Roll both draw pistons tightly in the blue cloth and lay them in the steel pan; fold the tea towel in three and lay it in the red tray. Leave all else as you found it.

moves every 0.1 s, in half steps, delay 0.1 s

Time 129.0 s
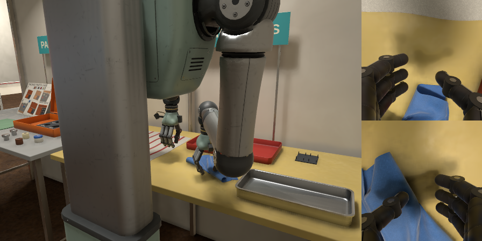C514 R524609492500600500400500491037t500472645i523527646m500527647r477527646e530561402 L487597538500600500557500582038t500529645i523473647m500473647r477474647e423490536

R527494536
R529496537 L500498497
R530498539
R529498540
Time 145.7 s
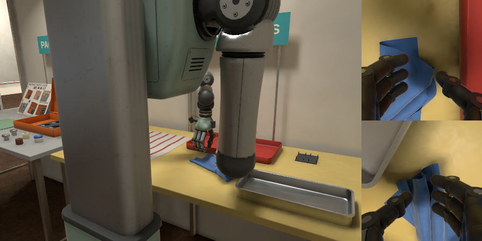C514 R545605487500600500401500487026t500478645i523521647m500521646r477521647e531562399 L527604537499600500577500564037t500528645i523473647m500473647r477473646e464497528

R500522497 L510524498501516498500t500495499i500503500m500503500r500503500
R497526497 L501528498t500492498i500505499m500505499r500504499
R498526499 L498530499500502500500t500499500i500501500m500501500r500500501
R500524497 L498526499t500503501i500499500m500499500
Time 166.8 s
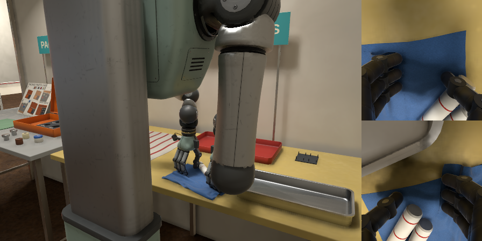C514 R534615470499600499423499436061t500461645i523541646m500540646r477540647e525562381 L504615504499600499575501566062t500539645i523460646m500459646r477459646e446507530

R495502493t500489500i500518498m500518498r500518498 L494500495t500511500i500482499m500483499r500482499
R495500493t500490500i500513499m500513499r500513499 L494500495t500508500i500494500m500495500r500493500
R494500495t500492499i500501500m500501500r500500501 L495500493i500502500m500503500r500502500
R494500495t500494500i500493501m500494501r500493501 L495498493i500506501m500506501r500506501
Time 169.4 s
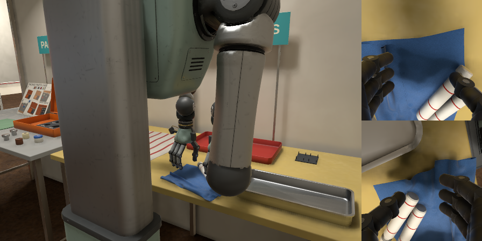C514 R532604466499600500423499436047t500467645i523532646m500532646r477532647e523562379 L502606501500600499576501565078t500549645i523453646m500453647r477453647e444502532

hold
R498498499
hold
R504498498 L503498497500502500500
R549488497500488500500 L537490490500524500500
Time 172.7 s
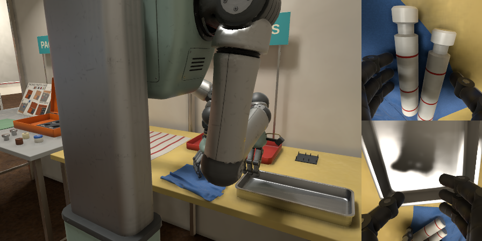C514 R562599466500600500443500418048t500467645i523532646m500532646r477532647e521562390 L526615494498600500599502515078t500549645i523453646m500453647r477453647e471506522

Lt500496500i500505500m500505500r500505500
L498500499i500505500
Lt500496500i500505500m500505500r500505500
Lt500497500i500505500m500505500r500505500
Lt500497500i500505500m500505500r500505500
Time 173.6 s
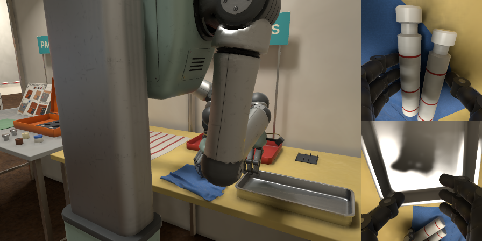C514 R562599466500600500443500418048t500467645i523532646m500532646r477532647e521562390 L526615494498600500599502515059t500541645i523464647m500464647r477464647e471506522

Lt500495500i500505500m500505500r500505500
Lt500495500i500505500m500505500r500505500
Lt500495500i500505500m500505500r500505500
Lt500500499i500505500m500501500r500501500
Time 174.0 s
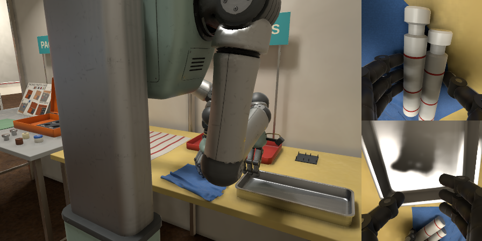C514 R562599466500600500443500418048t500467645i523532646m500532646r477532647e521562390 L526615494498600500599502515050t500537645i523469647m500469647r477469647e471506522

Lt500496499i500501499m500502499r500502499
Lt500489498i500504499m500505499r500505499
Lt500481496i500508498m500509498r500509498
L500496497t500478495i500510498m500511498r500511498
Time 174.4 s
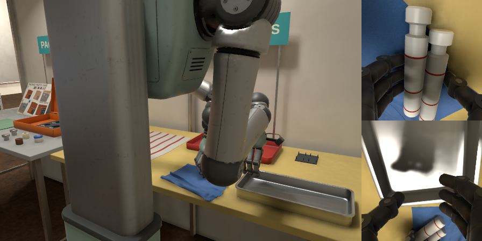C514 R562599466500600500443500418048t500467645i523532646m500532646r477532647e521562390 L526615494498600500599502515049t500537645i523470646m500470647r477470646e471506522

L500494497i500510498
L498492499t500482495i500510498m500511498r500510498
L498492499t500488497i500509499m500509499r500509499
L498492499t500490498i500509499m500509499r500509499
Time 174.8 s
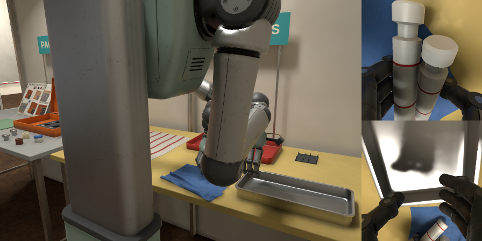C514 R562599466500600500443500418048t500467645i523532646m500532646r477532647e521562390 L526614494498600500599502515020t500518641i523480645m500480645r477480645e471505522

L498488499t500491498i500507499m500508499r500508499
L498486499t500491498i500507499m500508499r500508499
L498486499t500492498i500506499m500506499r500506499
L498488499t500493498i500506499m500506499r500505499
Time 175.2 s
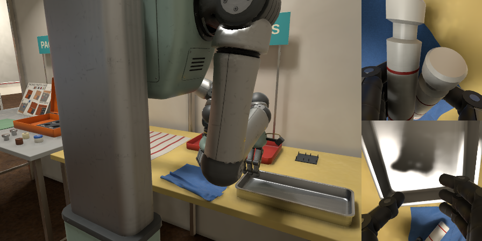C514 R562599466500600500443500418048t500467645i523532646m500532646r477532647e521562390 L526612494498600500599502515005t500511640i523488644m500488644r477488644e471504523

Lt500493498i500505499r500505499
Lt500493498i500504499m500504499r500505499
Lt500493498i500503500
Lt500492497i500503500m500503500r500504500
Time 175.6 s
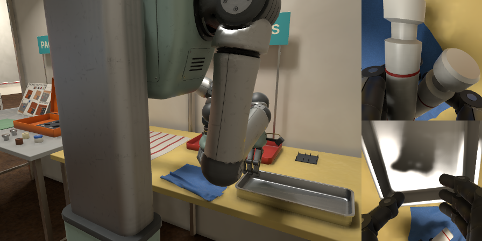C514 R562599466500600500443500418048t500467645i523532646m500532646r477532647e521562390 L526611494498600500599502515000t500509640i523492643m500492644r477491644e470504523

Li500503500m500504500
L498494499t500491497i500504500r500504500
L498492499r500505499
L496488502500502500500t500490496i500504499m500504499
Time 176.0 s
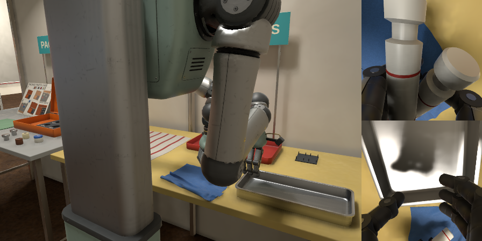C514 R562599466500600500443500418048t500467645i523532646m500532646r477532647e521562390 L526611494498600500599502515000t500509641i523493644m500493644r477492645e470504523

L492484506500504500500t500489496i500504499m500504499r500505499
L481484516500508500500m500505498
L471484525500512500500t500490495m500506498
L460488535500518500500t500489495r500504499
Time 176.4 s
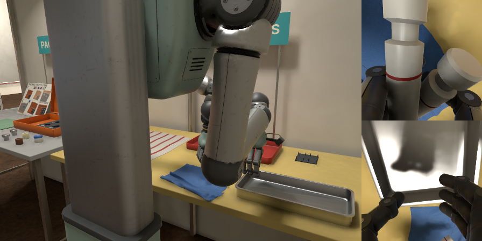C514 R562599466500600500443500418048t500467645i523532646m500532646r477532647e521562390 L524609496498600500599502512000t500508641i523495644m500493645r477494644e468502525

L454494542500522500500i500502500
L451498545500524500500
L448498545500524500500e455476522
L448498545500524500500
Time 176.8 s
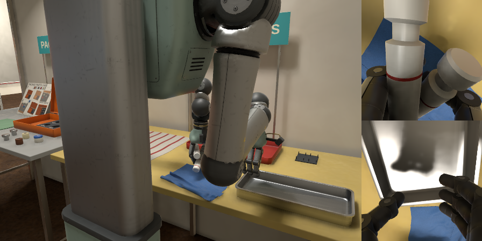C514 R562599466500600500443500418048t500467645i523532646m500532646r477532647e521562390 L514608506498600500600502494000t500508641i523496644m500494645r477494644e456497531

L450496544500524500500
L448496545500524500500
L450496547500524500500t500488494m500506498r500504499
L448498545499526502500
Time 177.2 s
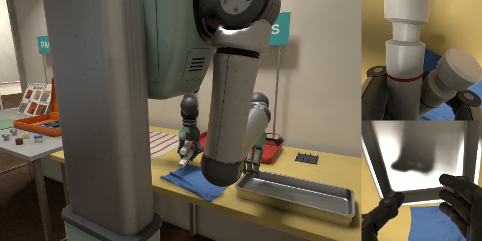C514 R562599466500600500443500418048t500467645i523532646m500532646r477532647e521562390 L504608515499600500598501478000t500508641i523496644m500494645r477494644e448493534

L451498545500526500500
L451496545500524500500
L450496544500524500500
L454500539502522501500
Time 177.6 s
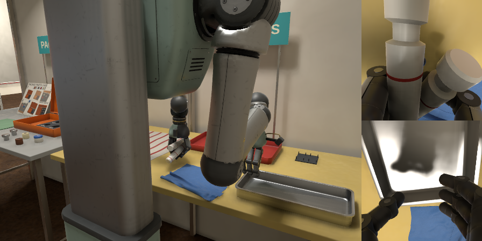C514 R562599466500600500443500418048t500467645i523532646m500532646r477532647e521562390 L492608526498600500591501458000t500508641i523496644m500494645r477495644e435489536

L460502535502518501500
L472506524500514500500
L481510516500508500500
L492514506500504500500e494514498
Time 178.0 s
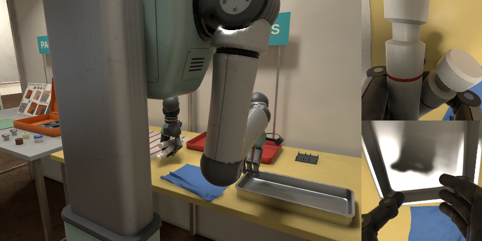C514 R562599466500600500443500418048t500467645i523532646m500532646r477532647e521562390 L485609533498600500585501447000t500508641i523496644m500494645r477495644e430488536

L497516500e495522496
L500514497e498522496
L500512497e503516497
L501508498e507510498
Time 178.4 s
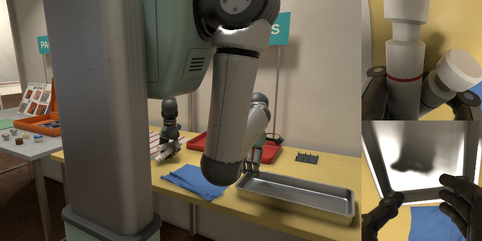C514 R562599466500600500443500418048t500467645i523532646m500532646r477532647e521562390 L484613534498600500584501446000t500508641i523496644m500494645r477495644e429492536

L501504498e506504500
hold
L500498497
hold
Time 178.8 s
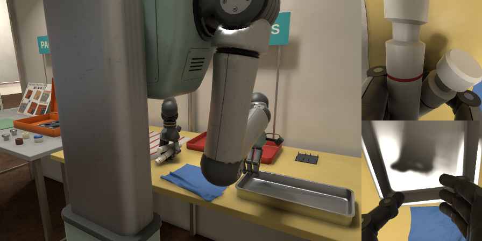C514 R562599466500600500443500418048t500467645i523532646m500532646r477532647e521562390 L484614534498600500584501446000t500508641i523496644m500494645r477495644e430493536

hold
L500498497t500489494m500505498r500503499
Lt500495498i500501500m500502499r500501500
Lt500501500i500499500m500499500r500499500
hold
Li500499500m500499500r500499500
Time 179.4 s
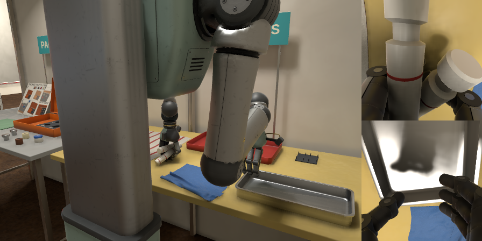C514 R562599466500600500443500418048t500467645i523532646m500532646r477532647e521562390 L484615534498600500584501446000t500510642i523495644m500493645r477493645e430493536

Lt500500499i500499500m500499500r500499500
Lt500501499i500498500m500497500r500498500
Lt500506500i500491500m500491500r500491500
Lt500514502i500484501m500488501r500485501
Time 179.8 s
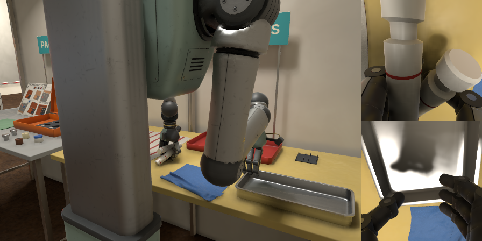C514 R562599466500600500443500418048t500467645i523532646m500532646r477532647e521562390 L484615534498600500584501446006t500513642i523491644m500489645r477490645e430493536

Lt500520502i500481501m500486501r500481501
Lt500523501i500477501m500485501r500483501
Lt500523500i500477500m500485501r500487501
Lt500514500i500486500m500486500r500490500
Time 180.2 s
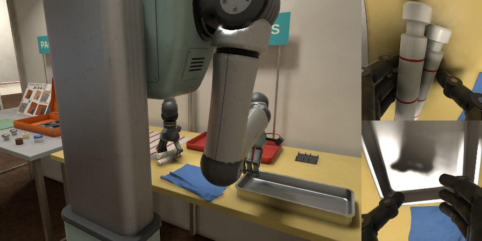C514 R562599466500600500443500418048t500467645i523532646m500532646r477532647e521562390 L484615534499600500584501446047t500536644i523465646m500471646r477470646e430493536

Lm500486500r500491501
Lt500506501i500496501m500486500r500490500
Lt500508501i500494501m500489500r500489500
Li500493501r500491500
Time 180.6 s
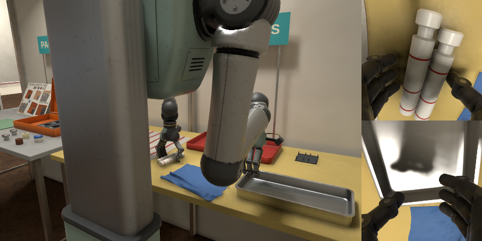C514 R562599466500600500443500418048t500467645i523532646m500532646r477532647e521562390 L484615534498600500584501446071t500545645i523458646m500456647r477460647e430493536

Lt500504500
hold
hold
hold
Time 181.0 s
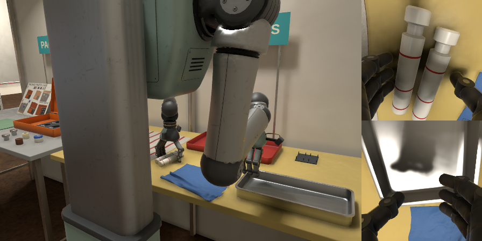C514 R562599466500600500443500418048t500467645i523532646m500532646r477532647e521562390 L484615534498600500584501446080t500550645i523452647m500452647r477453647e430493536

hold
hold
hold
hold
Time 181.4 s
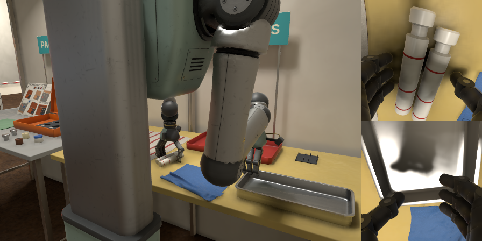C514 R562599466500600500443500418048t500467645i523532646m500532646r477532647e521562390 L484615534498600500584501446080t500550645i523452647m500452647r477453647e430493536

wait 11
L500500497
hold
hold
hold
hold
hold
hold
hold
hold
L501480498500510500500
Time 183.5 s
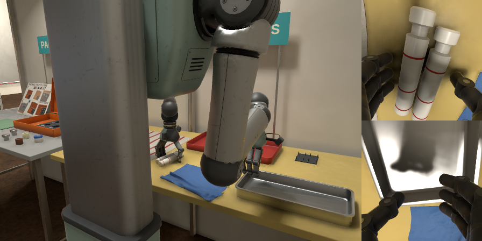C514 R562599466500600500443500418048t500467645i523532646m500532646r477532647e521562390 L484615534498600500584501446080t500550645i523452647m500452647r477453647e430493536

L501462498498520499500
L508458491500522497500
L517466480500518497500
L530482471
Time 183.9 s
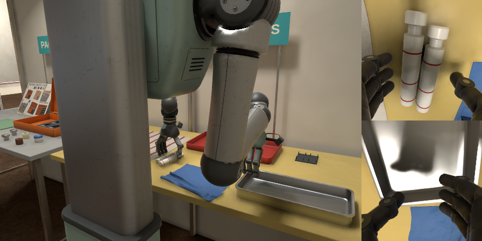C514 R562599466500600500443500418048t500467645i523532646m500532646r477532647e521562390 L485608533500600500577500436080t500550645i523452647m500452647r477453647e429488536

L537494466
R501500498 L530504471
L517510483
L505510494
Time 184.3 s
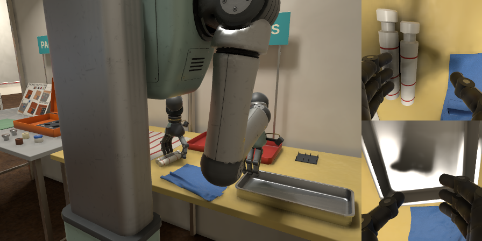C514 R562599466500600500443500418048t500467645i523532646m500532646r477532647e521562390 L492608527500600500575500434080t500550645i523452647m500452647r477453647e434490536

L493508502
L488502508500502500500
L484498510
L485498511500500500500
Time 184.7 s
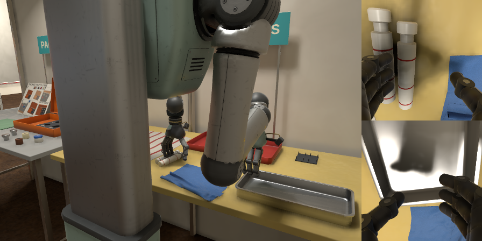C514 R562599466500600500443500418048t500467645i523532646m500532646r477532647e521562390 L490609528500600500575500434080t500550645i523452647m500452647r477453647e433490536

L485498511
L484498513i500500499
L484500513r500499499
L484504513
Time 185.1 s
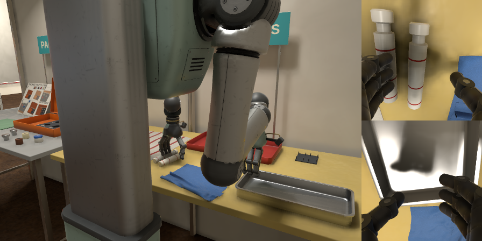C514 R562599466500600500443500418048t500467645i523532646m500532646r477532647e521562390 L487609531500600500575500434080t500550645i523453647m500452647r477453647e430489536

L485504511
L487500510r500498500
L489492507i500500501
L495480503r500500501
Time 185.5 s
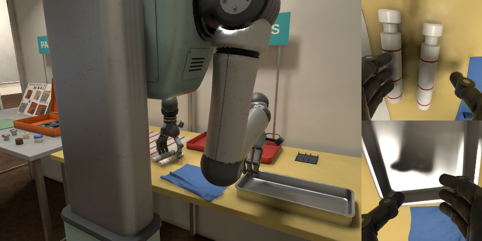C514 R562599466500600500443500418048t500467645i523532646m500532646r477532647e521562390 L484609533499600500575501434080t500550645i523452646m500452646r477452646e428489536

L498472499
L501480496
hold
hold
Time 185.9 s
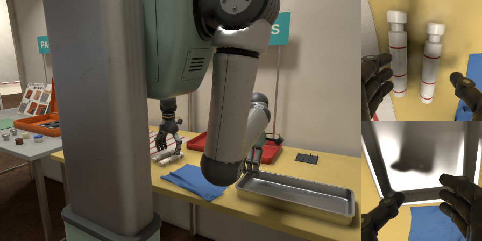C514 R562599466500600500443500418048t500467645i523532646m500532646r477532647e521562390 L484605534500600500575500434080t500550645i523452647m500452646r477452647e426487536

hold
hold
hold
L500496497
hold
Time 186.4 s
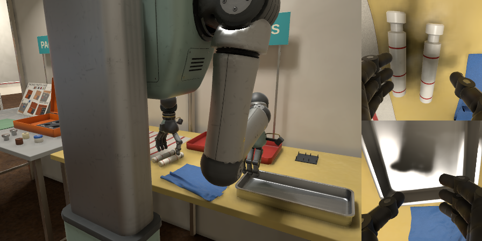C514 R562599466500600500443500418048t500467645i523532646m500532646r477532647e521562390 L484605534500600500575500434080t500550645i523452647m500452646r477452647e426487536

hold
hold
R493500502 L512492489500492500500t500497500i500503500m500504500r500503500
R486502507500502500500 L521488481500480500500t500493500i500506500m500507500r500506500
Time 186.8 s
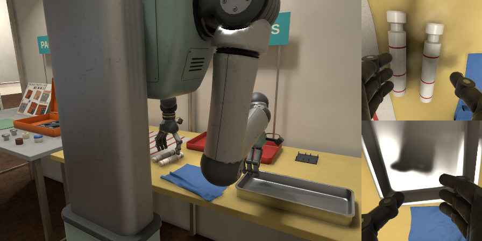C514 R561599467500600500443500418048t500467645i523532646m500532646r477532647e521562390 L485604533500600500577500436079t500549645i523452647m500453646r477452647e426486536

R478504513501506498500 L525490474500458500500t500490500i500509500m500510500r500509500
R473504516501508498500 L527496468500440500500t500490500i500511500m500511500r500511500e524510499
R469504518500508500500 L528500466500430500500t500492500i500511500m500506500r500511500
R470504520500508500500 L526500469502428501500t500496500i500505500m500505500r500505500
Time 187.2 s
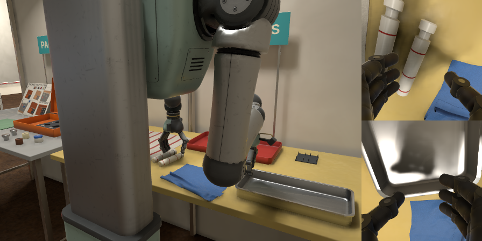C514 R557600470501600500440500420048t500467645i523532646m500532646r477532647e522562389 L490603528500600500593500464060t500540645i523462647m500463646r477462647e429488536

R470506520500508500500 L526502469500426500500t500496500i500504500m500504500r500504500
R470506520502506501500 L526502467500424500500t500498500i500501500m500501500
R470508520502504501500 L526502469500424500500t500491499i500505499m500504500r500505499
R472510518 L527502468500426500500t500497500i500501500m500502500r500501500
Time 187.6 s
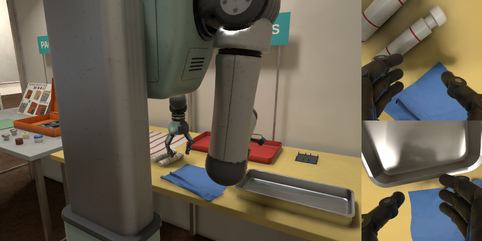C514 R549601475500600500435500424048t500467645i523532646m500532646r477532647e524562391 L496604521500600499597500526051t500535645i523467647m500467647r477468647e435494535

R471512515 L526502469502428501500t500495499i500503499m500503499r500503499
R473514516 L526500469500430500500t500501500i500499500m500501500r500499500
R478510513 L521500476501442498500m500499500
R484506510 L514500480500458500500
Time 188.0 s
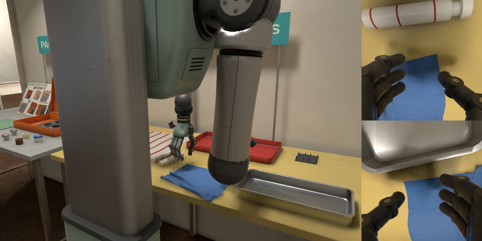C514 R544604479500600500435500424048t500467645i523532646m500532646r477532647e525562392 L501604516500600500573500569046t500533645i523468646m500469646r477469646e439499534

R489502504 L508500488500476500500m500499500
hold
R500500497
hold
